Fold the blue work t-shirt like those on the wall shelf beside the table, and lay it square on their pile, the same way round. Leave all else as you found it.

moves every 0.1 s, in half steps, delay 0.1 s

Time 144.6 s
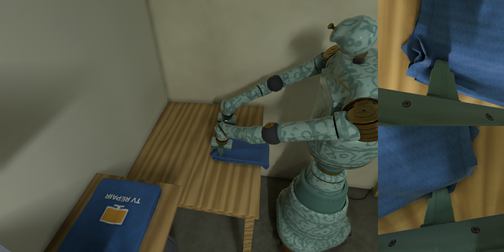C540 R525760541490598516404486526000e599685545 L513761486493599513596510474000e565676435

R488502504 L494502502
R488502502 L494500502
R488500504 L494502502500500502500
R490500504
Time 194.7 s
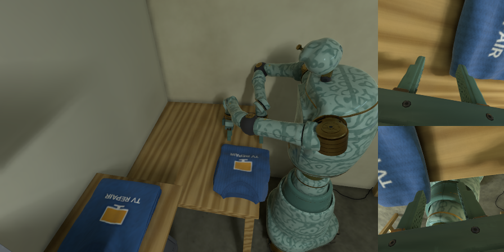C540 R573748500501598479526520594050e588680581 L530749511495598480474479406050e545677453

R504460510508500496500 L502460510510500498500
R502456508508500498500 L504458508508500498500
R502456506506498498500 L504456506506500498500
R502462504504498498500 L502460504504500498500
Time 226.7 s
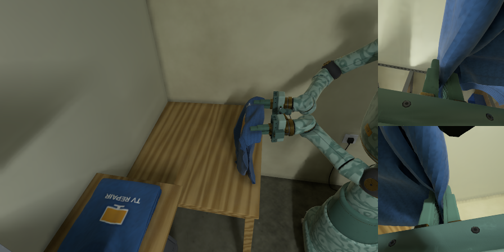C540 R553666480403503526497400501008e658657517 L540667433400504505504600499008e628672366

Re524506474 L502484500e524482512
R502496500 Le516498510
L500500500
hold
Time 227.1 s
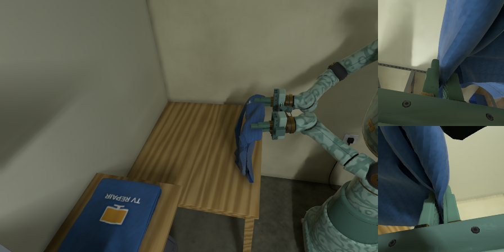C540 R554665480403504526496400501008e661658514 L541665433400504505504600499008e631669368

hold
hold
hold
R490480502500500500500 L492480502500500498500
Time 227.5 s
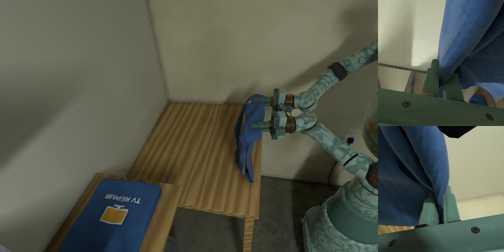C540 R554665480403504526497400501008e661658514 L540665433400504505503600499008e631670368

R480464506500500498500 L482464504
R474456506500500496500 L474454506498500498500
R472456506 L472454506498500496500
R470452508498500498500 L470450506
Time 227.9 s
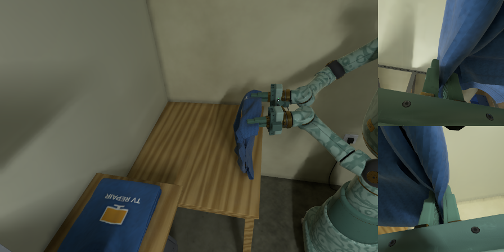C540 R549658481404505526495400501008e658656514 L536658434400506505505600498008e629668370

R468452509498500496500 L470452508500500496500
R464452509498500496500 L466452509
R462452509500500496500 L464452509500500496500
R462454509500500496500 L462454509498500496500
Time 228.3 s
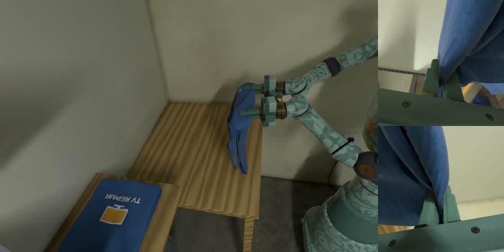C540 R542648483404508526492400502008e652651514 L529649435400508505508600498008e623664374

R460456511498500496500 L460454509498500496500
R460458511498500496500 L460456509498502496500
R458458511500500496500 L458458511500502496500
R456460511500500496500 L458462511500500496500
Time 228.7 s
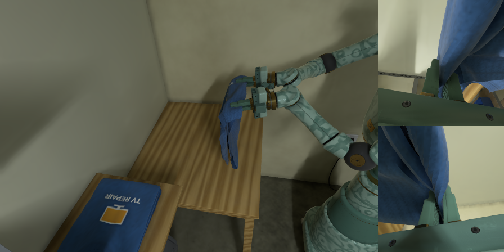C540 R533639485404512526489401503008e645645513 L520639438401512505512599497008e616657379

R456464511498500496500 L456464511500500496500
R458468511498500496500 L458466511498500496500
R458468511498500496500 L458468509498500496500
R460472511498500496500 L460472509498500496500
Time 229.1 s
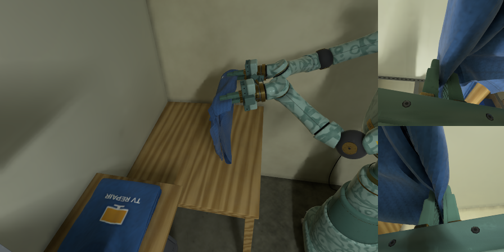C540 R523632488405515526486401504008e638638511 L510633440401515505515599496008e609648384

R466476509500500496500 L464476509
R480486506500500498500 L480486506500500498500
R494494502
hold
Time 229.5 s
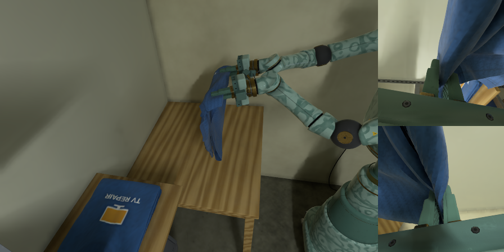C540 R517628490405517526483402505008e633632508 L504629442402517505517598496008e605639388

hold
hold
hold
hold
